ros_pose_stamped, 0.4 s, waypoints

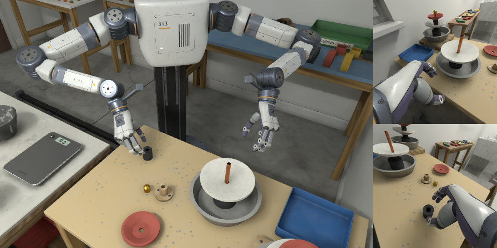R 476 -180 63, 10 46 -88, 98 -21 0, 49, tips 15 15 124, 24 81 125, 7 79 126, -10 40 66, -21 39 59. L 579 182 116, 8 -49 -87, -98 -18 1, 60, tips 15 -9 125, 24 -84 125, 6 -84 125, -10 -40 66, -22 -39 60. Base. Camera 1250 -162 782, -76 14 -63, 18 98 0
right_pose: {position: {x: 0.4763, y: -0.1797, z: 0.0629}, orientation: {x: -0.756, y: -0.609, z: -0.189, w: 0.150}}
right_gripper: {position: 0.0493}
right_thumb: {thumb_x: 0.0150, thumb_y: 0.0154, thumb_z: 0.1242}
right_index: {index_x: 0.0238, index_y: 0.0806, index_z: 0.1251}
right_middle: {middle_x: 0.0066, middle_y: 0.0788, middle_z: 0.1255}
right_ring: {ring_x: -0.0100, ring_y: 0.0402, ring_z: 0.0660}
right_little: {little_x: -0.0211, little_y: 0.0389, little_z: 0.0595}
left_pose: {position: {x: 0.5787, y: 0.1817, z: 0.1159}, orientation: {x: 0.742, y: -0.619, z: 0.195, w: 0.168}}
left_gripper: {position: 0.0599}
left_thumb: {thumb_x: 0.0148, thumb_y: -0.0095, thumb_z: 0.1246}
left_index: {index_x: 0.0241, index_y: -0.0845, index_z: 0.1254}
left_middle: {middle_x: 0.0065, middle_y: -0.0843, middle_z: 0.1251}
left_ring: {ring_x: -0.0101, ring_y: -0.0403, ring_z: 0.0657}
left_little: {little_x: -0.0215, little_y: -0.0393, little_z: 0.0596}
base: {forward: 0.0000, left: 0.0000, turn_left: 0.000}

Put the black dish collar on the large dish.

right_pose: {position: {x: 0.4796, y: -0.1668, z: 0.0348}, orientation: {x: -0.756, y: -0.608, z: -0.189, w: 0.149}}
right_gripper: {position: 0.0218}
right_thumb: {thumb_x: 0.0149, thumb_y: 0.0300, thumb_z: 0.1243}
right_index: {index_x: 0.0239, index_y: 0.0673, index_z: 0.1254}
right_middle: {middle_x: 0.0066, middle_y: 0.0649, middle_z: 0.1256}
right_ring: {ring_x: -0.0100, ring_y: 0.0403, ring_z: 0.0659}
right_little: {little_x: -0.0209, little_y: 0.0390, little_z: 0.0591}
left_thumb: {thumb_x: 0.0148, thumb_y: -0.0102, thumb_z: 0.1245}
left_index: {index_x: 0.0241, index_y: -0.0843, index_z: 0.1254}
left_middle: {middle_x: 0.0064, middle_y: -0.0843, middle_z: 0.1251}
left_little: {little_x: -0.0213, little_y: -0.0393, little_z: 0.0597}
base: {forward: 0.0000, left: -0.0001, turn_left: 0.000}
